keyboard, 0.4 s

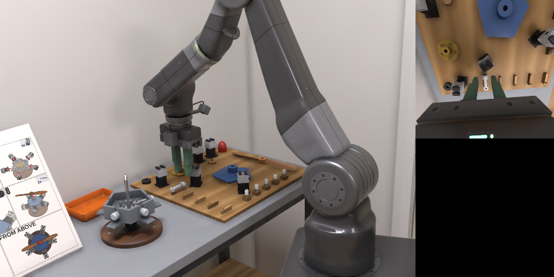R -96 537 1298, 0 100 0, 73 0 -69, 29. Base. Camera 1424, -2 33 94, 100 6 0

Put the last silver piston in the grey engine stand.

> a1 s1
